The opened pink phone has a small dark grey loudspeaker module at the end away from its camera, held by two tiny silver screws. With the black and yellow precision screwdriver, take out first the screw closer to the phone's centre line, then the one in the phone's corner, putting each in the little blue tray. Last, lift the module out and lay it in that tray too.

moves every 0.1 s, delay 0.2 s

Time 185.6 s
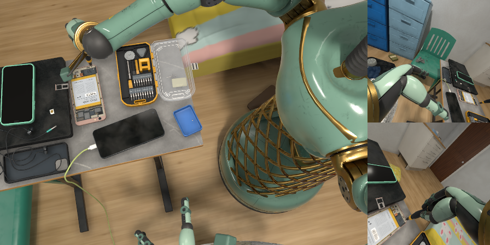C573 R446687346492600506449491585004t513531604i520547605m505549605e513628343 L494664251462545581578468554080t513510603i518411604m503411605e573607242

hold
hold
hold
R501501500
R502501500
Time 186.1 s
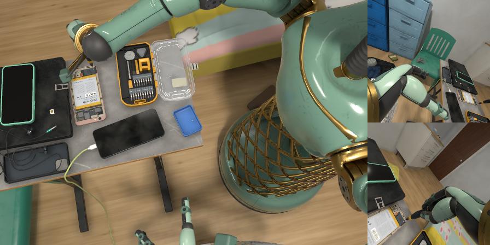C573 R446687347492600506449491585004t513531604i520547605m505549605e513629343 L494664251462545581578468554080t513510603i518411604m503411605e573607242

hold
R502500501
hold
hold
hold
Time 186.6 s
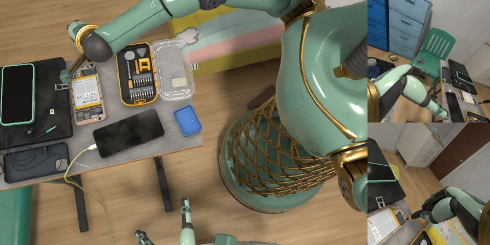C573 R447688346492600506449491585004t513531604i520547605m505549605e513628343 L494664252462545581578468554080t513510603i518411604m503411605e573607242

R502500500
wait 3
R501501501
R501502501
R501502501
R501503502500499500500
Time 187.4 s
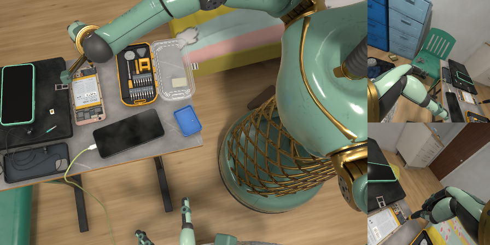C573 R447688346492600506449491585004t513531604i520547605m505549605e513629343 L494664252462545581578468554080t513510603i518411604m503411605e573607242

R501503502500492500500
R501502502500484499500t499509497i499494498m501495499e503491511
R501502502501475499500
R501502502502467499500
